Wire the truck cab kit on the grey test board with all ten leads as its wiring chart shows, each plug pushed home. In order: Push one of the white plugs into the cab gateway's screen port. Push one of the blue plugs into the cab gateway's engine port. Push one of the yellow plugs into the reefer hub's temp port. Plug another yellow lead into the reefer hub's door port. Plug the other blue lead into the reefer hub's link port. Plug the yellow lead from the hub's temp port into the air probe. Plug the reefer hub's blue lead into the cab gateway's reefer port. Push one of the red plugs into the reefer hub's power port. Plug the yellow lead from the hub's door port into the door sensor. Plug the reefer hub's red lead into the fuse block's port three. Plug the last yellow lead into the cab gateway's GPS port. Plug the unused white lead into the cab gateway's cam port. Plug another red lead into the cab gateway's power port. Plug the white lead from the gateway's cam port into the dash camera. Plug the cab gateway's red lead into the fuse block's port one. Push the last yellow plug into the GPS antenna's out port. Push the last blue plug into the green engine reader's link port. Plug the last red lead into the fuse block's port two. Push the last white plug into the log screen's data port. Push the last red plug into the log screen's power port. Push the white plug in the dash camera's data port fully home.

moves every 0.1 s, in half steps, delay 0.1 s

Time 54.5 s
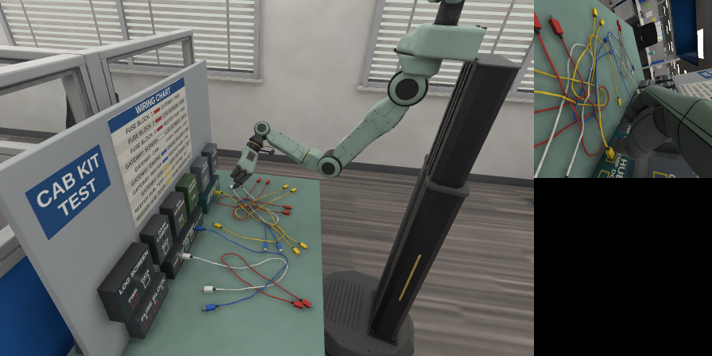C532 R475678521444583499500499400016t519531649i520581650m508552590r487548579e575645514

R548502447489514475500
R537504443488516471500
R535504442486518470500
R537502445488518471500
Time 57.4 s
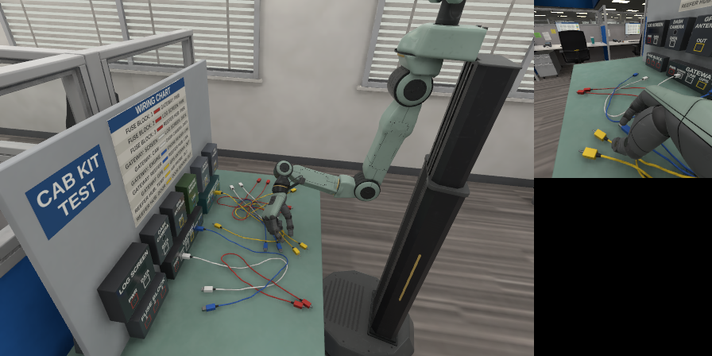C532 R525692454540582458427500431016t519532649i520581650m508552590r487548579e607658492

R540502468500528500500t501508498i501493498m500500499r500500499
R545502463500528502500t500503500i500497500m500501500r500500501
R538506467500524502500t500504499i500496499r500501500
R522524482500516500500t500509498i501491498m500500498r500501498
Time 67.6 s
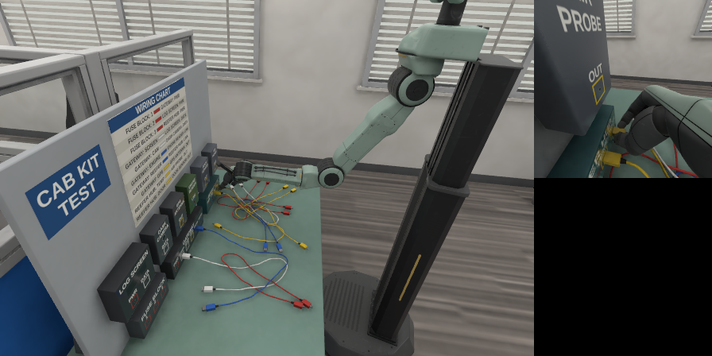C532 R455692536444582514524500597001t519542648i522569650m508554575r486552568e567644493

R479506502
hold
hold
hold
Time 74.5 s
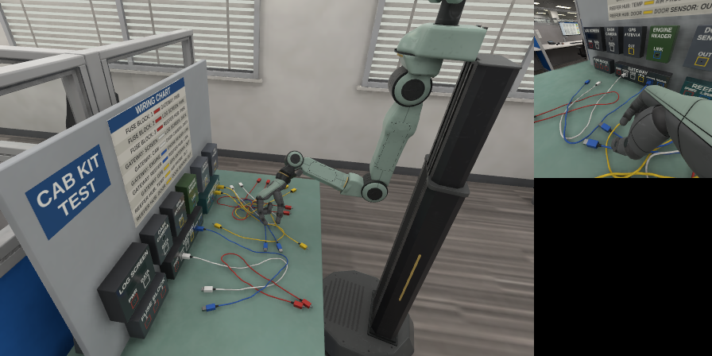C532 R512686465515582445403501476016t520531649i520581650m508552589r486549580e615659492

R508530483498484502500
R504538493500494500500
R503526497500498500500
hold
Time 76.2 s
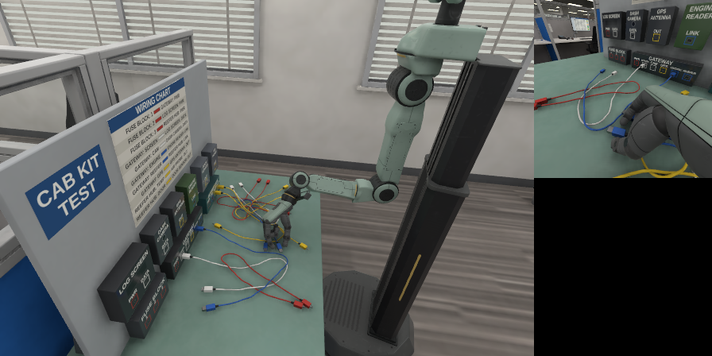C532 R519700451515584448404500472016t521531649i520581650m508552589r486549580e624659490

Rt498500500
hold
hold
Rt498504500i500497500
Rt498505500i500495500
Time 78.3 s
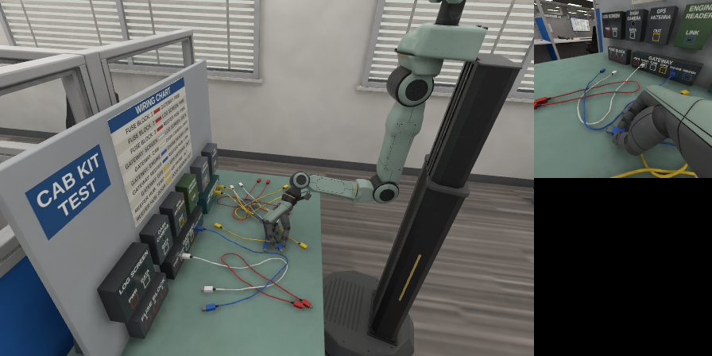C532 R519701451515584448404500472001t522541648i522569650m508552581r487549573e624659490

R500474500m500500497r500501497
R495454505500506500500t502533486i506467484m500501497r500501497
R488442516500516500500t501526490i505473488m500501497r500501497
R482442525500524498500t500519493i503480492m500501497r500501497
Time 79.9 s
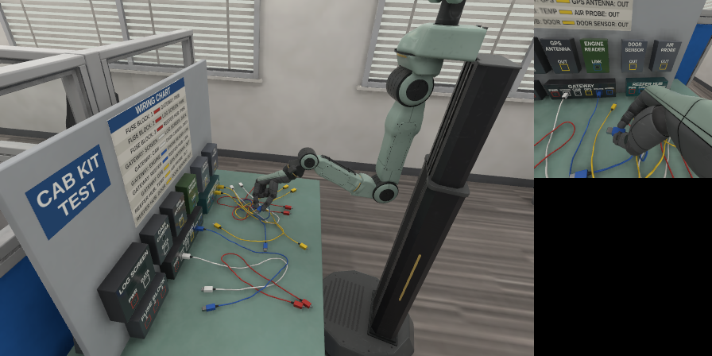C532 R500674476472584454416502554001t521541648i522569650m508554576r486552567e624659490

R476504536502538500500
R476504536502536500500
R474506535502536502500
R474506533500536502500
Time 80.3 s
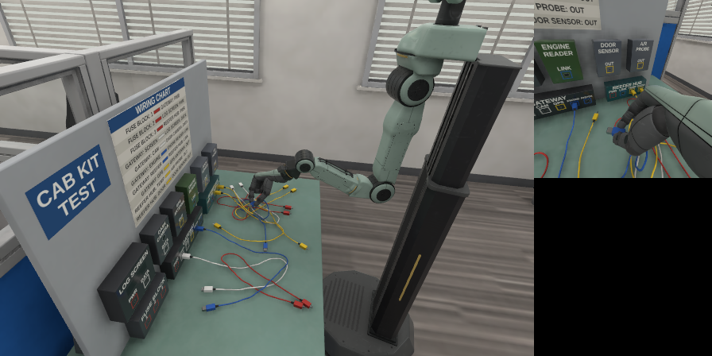C532 R494675485460584464435501576001t521541648i522569650m508554576r486552567e620659490

R476506534500538500500
R476506534502538500500
R474508533502536500500
R474508533502536500500
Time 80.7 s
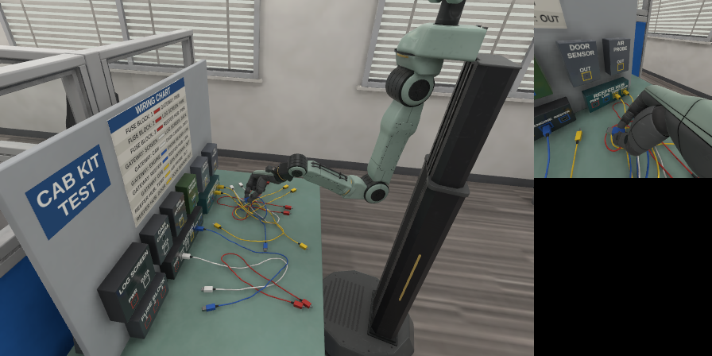C532 R488676493451584477459501591001t521541648i522569650m508554576r486552567e613659490

R475510531502538502500t505536484
R473514531500538502500
R472516533500536502500
R474516533500536502500
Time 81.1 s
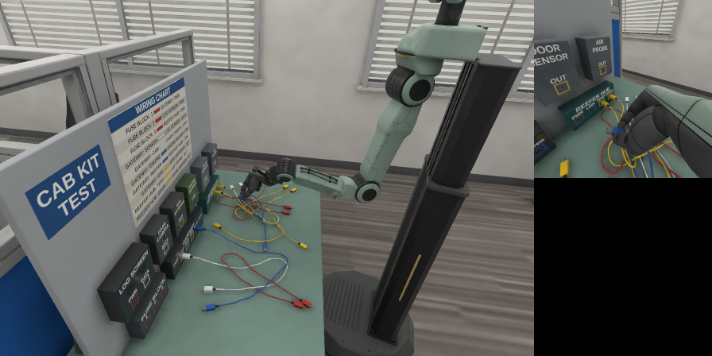C532 R481679501445583492486501599001t521541648i522569650m508554576r486552567e604658488

R474516533502536502500
R463524529502530502500
R446538523502520500500
R437542517502512500500
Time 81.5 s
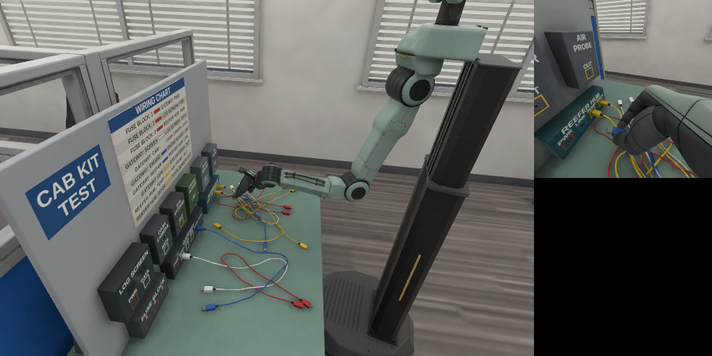C532 R474684508443582506511500599001t521541648i522569650m508554576r486552567e592655486

R438536511
R449526507
R460516506
R475508503
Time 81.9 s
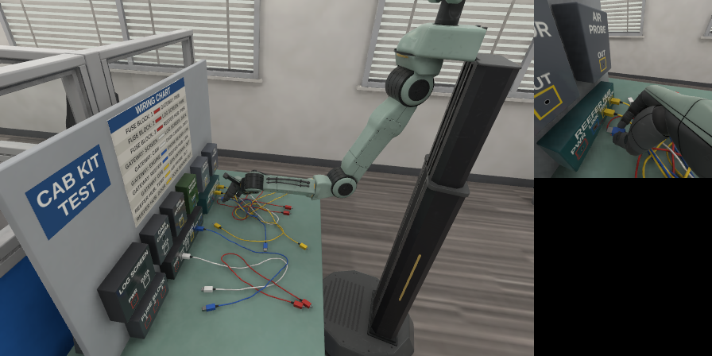C532 R461691511443582509515500599001t521541648i522569650m508554576r486552567e579650485

R490502500
Rt505534486i506467484
R500500500t504527489i504474488m500500499r500500499
Rt504520493i503481492m500501498r500501498
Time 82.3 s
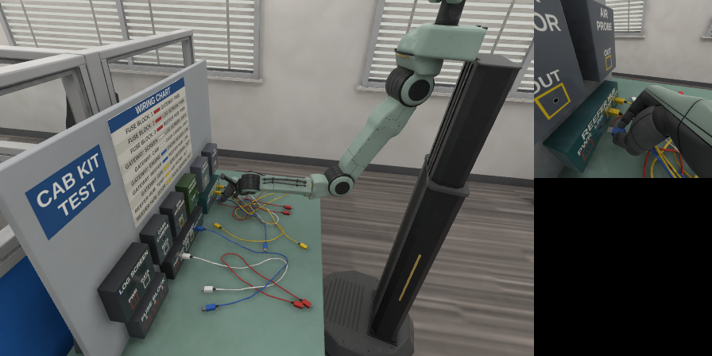C532 R459692511443582508514500599002t522541648i522569650m508554576r486552567e576649485

Rt503516495i502484494m500500499r500500499
Ri501483494
Rm500499501r500499501
hold
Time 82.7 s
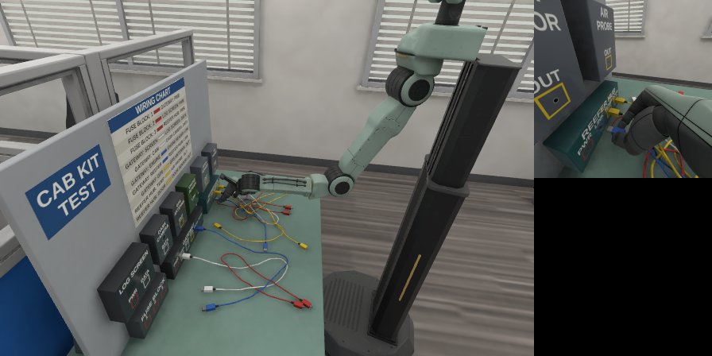C532 R458692511443582508514500599002t523540648i521569650m508554574r486552566e576649485

R496500501502502498500
R487498501505508497500
R484496500505508497500
R486500499502504498500
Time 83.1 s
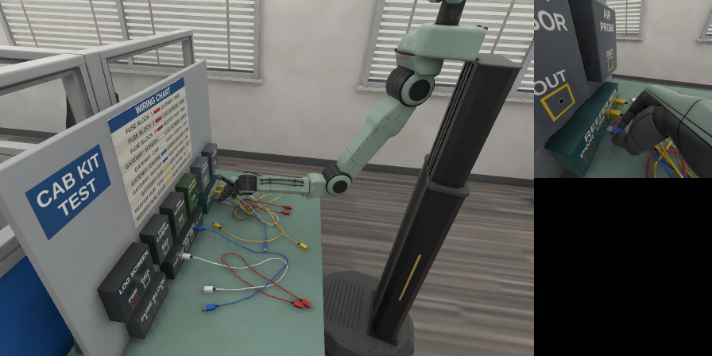C532 R457692511445582512518497598002t523540648i521569650m508554575r486552567e573647485

R489500502
R491498502
R489498502
R487500501
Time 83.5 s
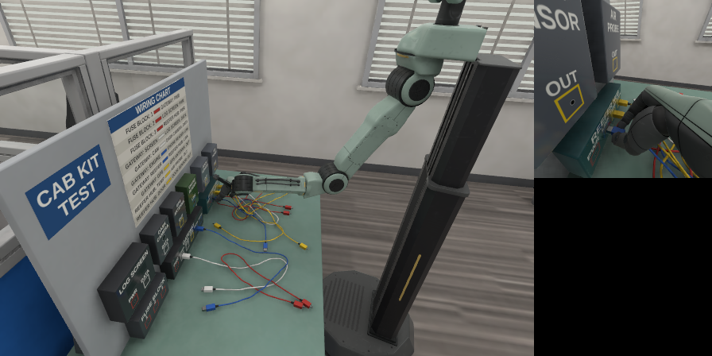C532 R454692512445582513518497598002t523540648i521569650m508554575r486552567e569645484

R491500502t500517495m500500501
Rt501521493i504479492
R496500501t502525491i505476490
Rt503528489i505472487
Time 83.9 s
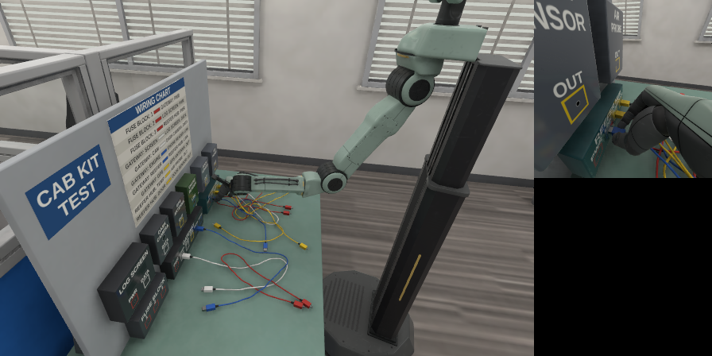C532 R453692512445583513518497598002t522540648i523569650m508554576r486552567e568645484

Rt503531487i502467483
Rt504533485i498464480
Rt507535484i504463480
Rt507530488i504469486m500500499
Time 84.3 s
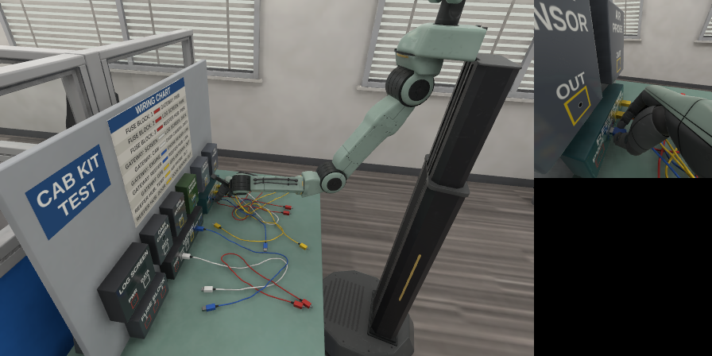C532 R452692512445582513519497598001t520541648i523569650m508554576r486552567e567644484

Rt507523492i504477490m500501498r500501499
Rt505516495i502483494
Rt505516495i500482493
Ri499481492m500500501
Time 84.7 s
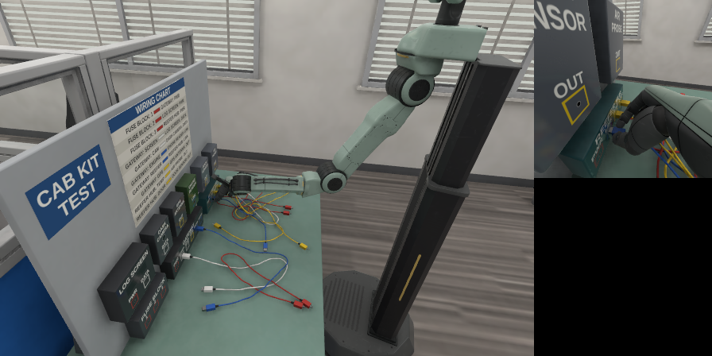C532 R453692512445582513518497598003t522540649i524569650m508555574r486553566e568644484

Rt505519494r500499501
Rt505523492i504478491
Rt505521493i503482493
R500500502t505524491i504479491
R495502503500502500500t505527489i504475489
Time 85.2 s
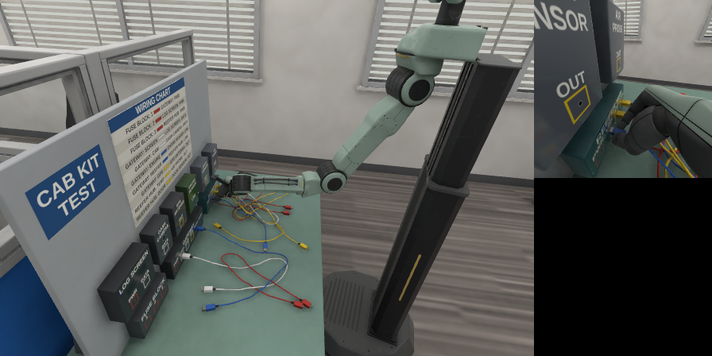C532 R453692512445582513518497598003t522540649i522569650m508555575r486552567e567644484

R489502502500506500500t506531487i506472487
R486502499500512500500t506533486i503466483m500499501
R480502498500512500500t506535484i500462479
R482504498t510536484i507464482
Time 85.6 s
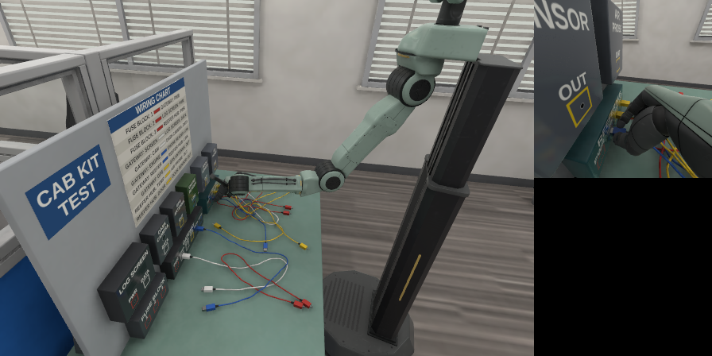C532 R452692512446582516523497597001t519541648i522569650m508554575r486552567e564642483

R482504500500502500500i507465482
R479504502
R481506502
Rt505535484i507464481
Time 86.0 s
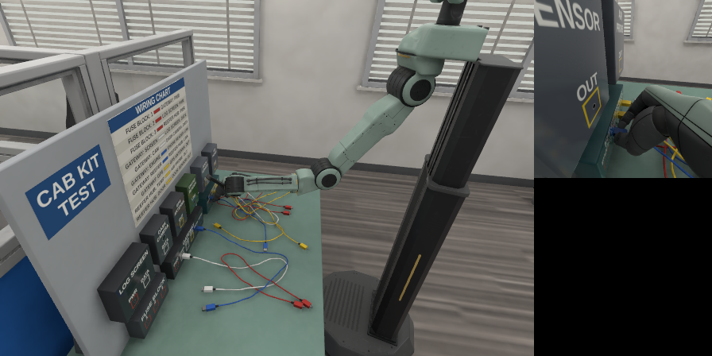C532 R450692512447583518526496596001t519542648i522569650m508554576r486552567e560639482

R484506500
hold
hold
R495504503500488502500
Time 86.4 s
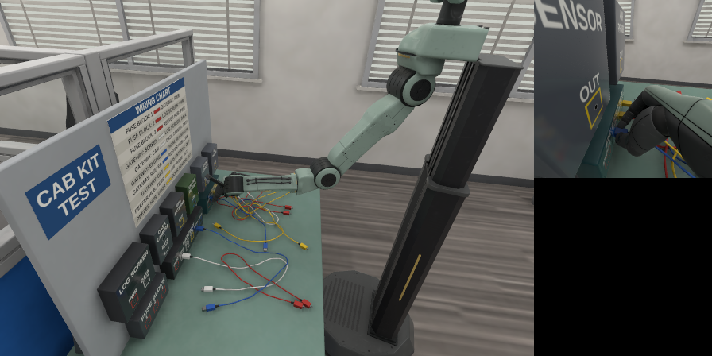C532 R450692512447583518527496596000t516543647i522570650m508554576r486552567e560639482

R505502507500478502500
R505502505500484500500
hold
hold
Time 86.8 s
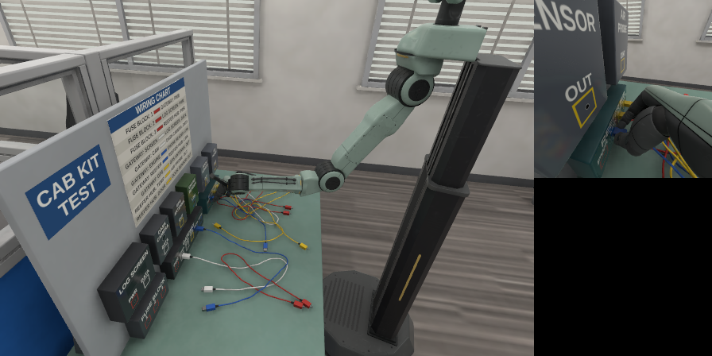C532 R450692512445582512517497598001t518542648i522569650m508554576r486552567e566643484

hold
R502500502500498500500
hold
hold
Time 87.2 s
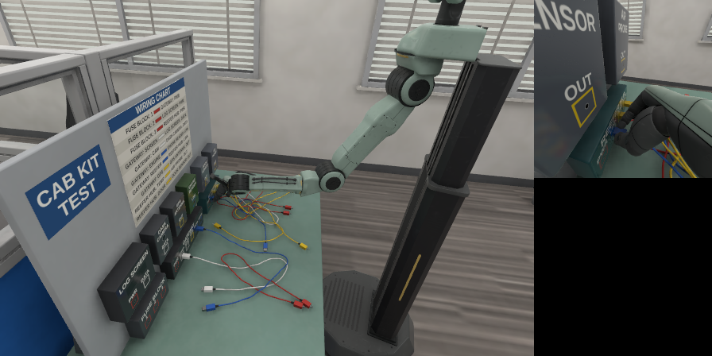C532 R451692513445582512516497599001t519542648i522569650m508554576r486552567e566644484

hold
Rt503527489i505472487
Rt501510497i501490497
Rt500499500i501500500
Ri500501500
R500502500i500501500
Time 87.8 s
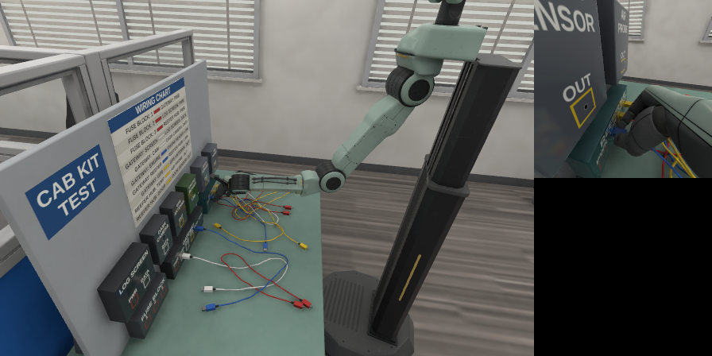C532 R451692513444582512516497599003t518540648i522570650m508554576r486552567e566644484

Rt500500499i500501500
Rt500498500i500503500
Rt500494500i499507500m500499503r500499504
Rt500492500i498508499m500500505r500499506
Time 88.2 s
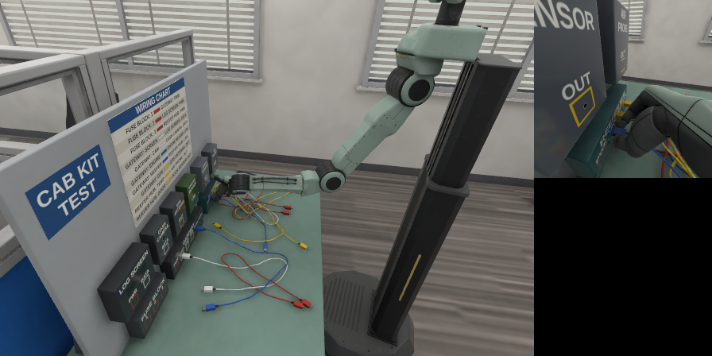C532 R451692513445582512516497599006t519538648i522572650m508554576r486552567e566644484

R500498500t501495501i499506500m500497507r500499506
Ri499502500m500499508r500499507
Rt501501500m500501505r500499506
R500498500t500501500m499502504r500498505
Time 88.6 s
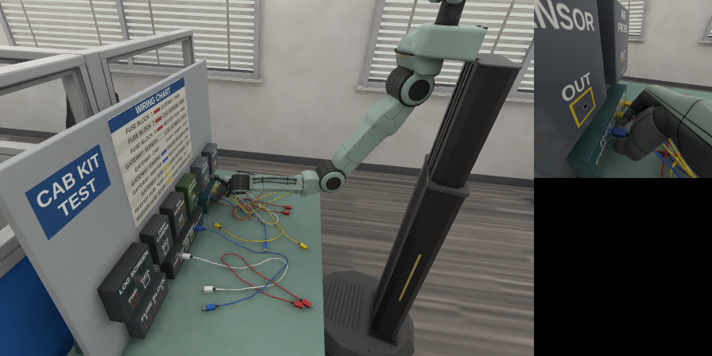C532 R451692513445582512516497599015t519531648i521580650m508552582r487550573e566644484

R506488499m499500503
R515476497m500500503
R528468496m500500502
R540466494
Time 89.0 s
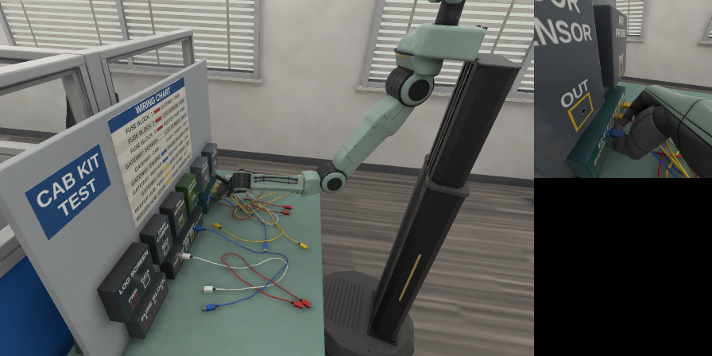C532 R452689512445582512516497599015t519532649i520580650m508552588r487548579e568645484

R546472494m500500501
R548478494
R542482493
R534486493
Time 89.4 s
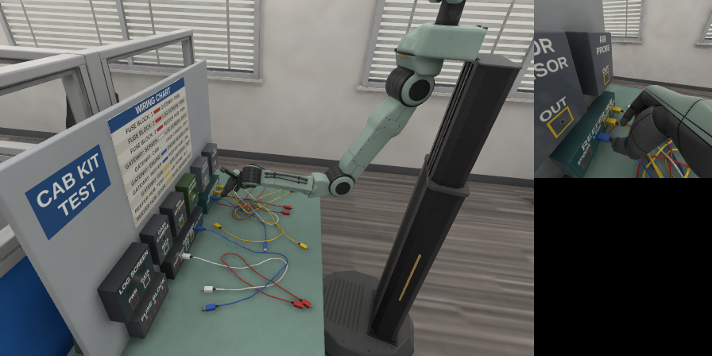C532 R461683511444582512516497599015t519532649i520580650m508552589r487548579e577650485

R519494496
hold
hold
hold
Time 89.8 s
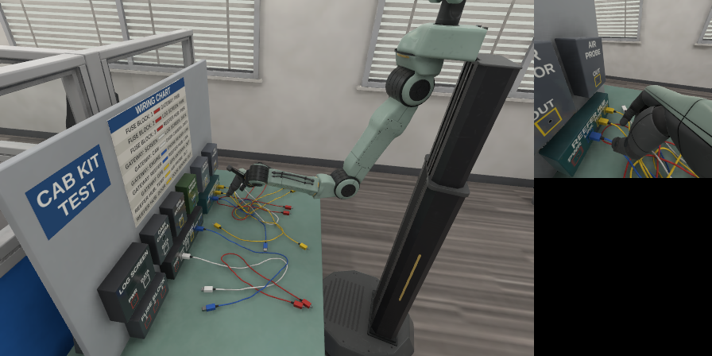C532 R467680510445582512516497599015t519532649i520580650m508552589r487548579e581651485

hold
hold
R538498494502496498500t500499500i500501500
R573498485505490495500
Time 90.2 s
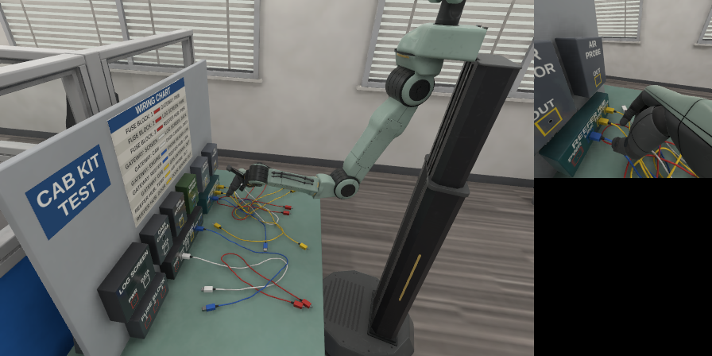C532 R468680510445582512516496599015t519532649i520580650m508552589r487548579e581651485

R561498483508480492500
R528498484510470490500
R511500486511468488500
R507498485511468486500
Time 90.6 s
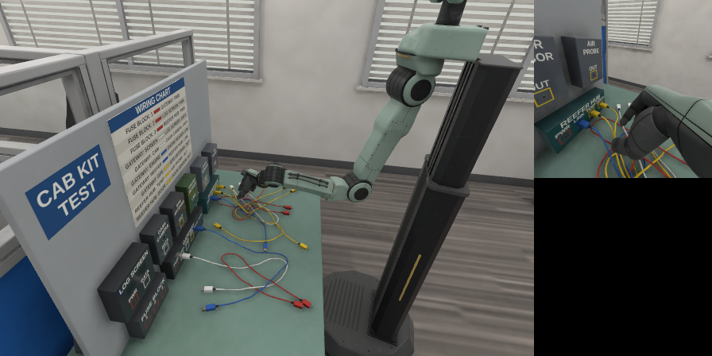C532 R479680506449585508498489599016t519531649i520581650m508553589r487548579e594656486

R509496486513468487500
R511496486513468488500
R510496484512468490500
R505496485512468490500
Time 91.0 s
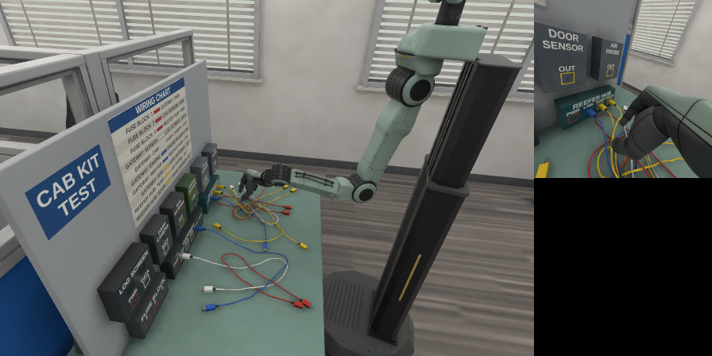C532 R481680503456590505472481594016t519531649i520581650m508553589r487548579e600657487

R505498485513468488500
R505498485513468488500
R503496484514466491500
R501496484514466491500
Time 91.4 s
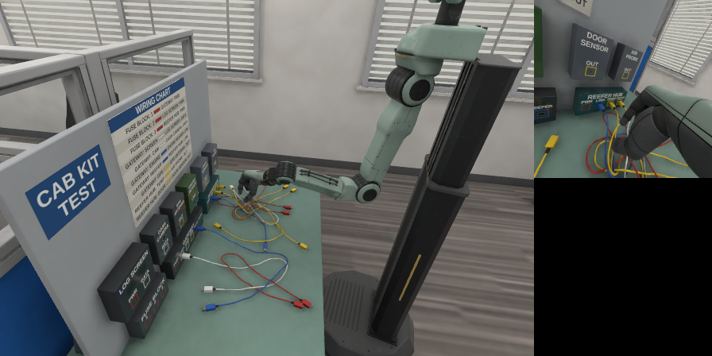C532 R482679499463593504448475582016t519531649i520581650m508553589r487548579e604658488

R501498484514468491500
R500498484514468491500
R500500484514468493500
R500500484514468493500
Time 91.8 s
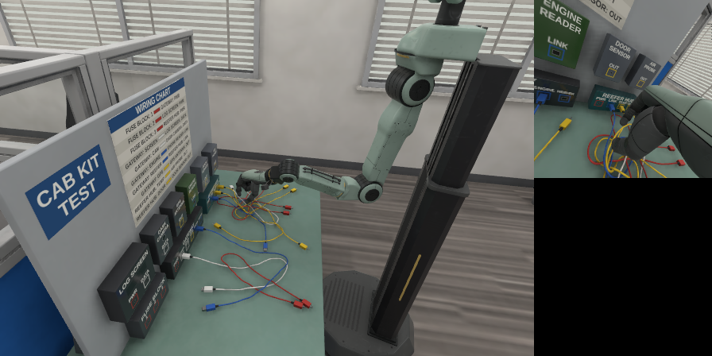C532 R482678496468595507427471562016t519531649i520581650m508553589r487548579e607658488

R500500484514468493500
R498498483516468493500
R498500483516470493500
R498500483516468493500
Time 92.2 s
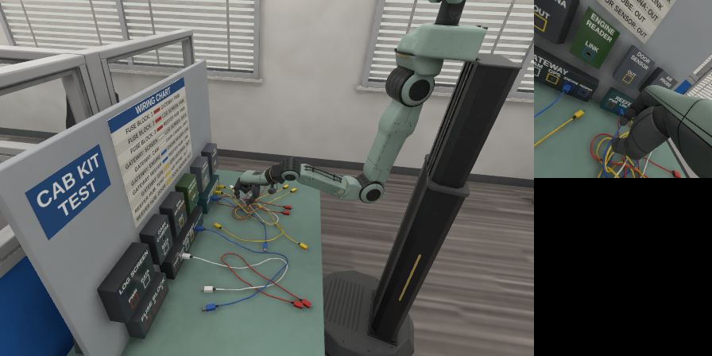C532 R482678492472595511413470539016t519531649i520581650m508553589r487548579e608658489

R496502483516468493500
R496502483515468495500
R498502483515468495500
R497502485515468495500
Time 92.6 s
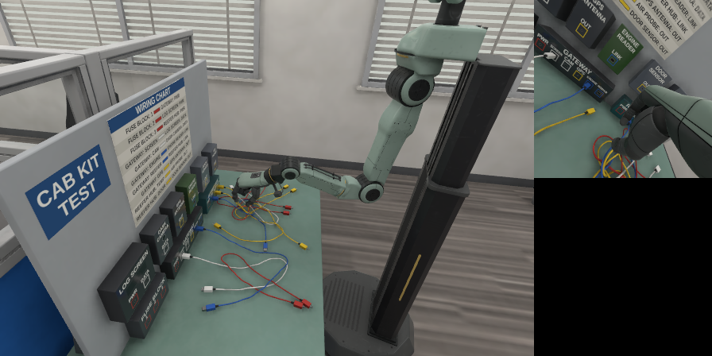C532 R482679488473595516405471512016t519531649i520581650m508553589r487548579e608658489

R495502485517468496500
R496504483517468496500
R496504483515468497500
R496502483515468497500
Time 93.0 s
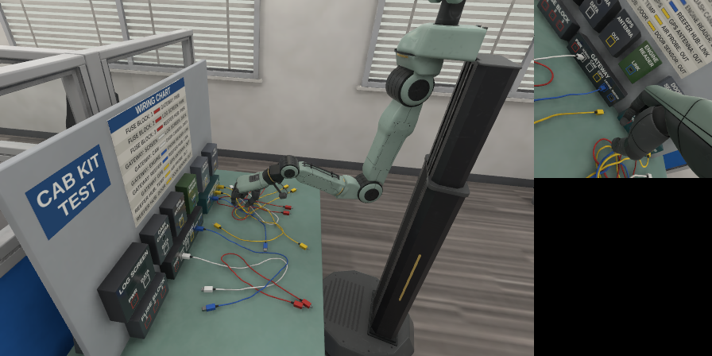C532 R481680485472593523405475484016t519531649i520581650m508553589r487548579e607658489

R496502483517468498500
R493504484517468498500
R491506486515468499500
R491506486515468499500
